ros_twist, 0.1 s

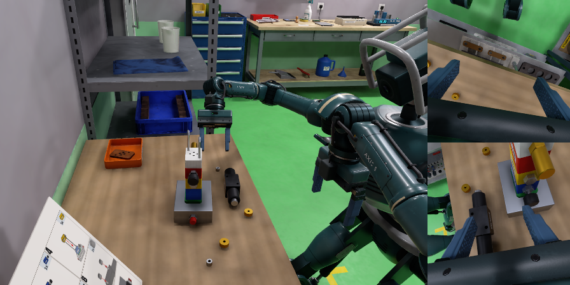R 447 -285 147, 18 66 -73, 96 -26 0, 68. L 290 94 188, 0 0 -100, 0 100 0, 110. Base. Camera 735 556 646, -28 -83 -48, -95 30 3

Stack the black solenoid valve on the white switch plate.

right_twist: {linear: {x: -0.134, y: 0.063, z: -0.153}, angular: {x: -0.28, y: 0.16, z: 0.03}}
right_gripper: {position: 0.068}
left_twist: {linear: {x: 0.000, y: 0.000, z: 0.000}, angular: {x: 0.00, y: 0.00, z: 0.00}}
left_gripper: {position: 0.110}
cmd_vel: {linear: {x: 0.000, y: 0.000}, angular: {z: 0.00}}
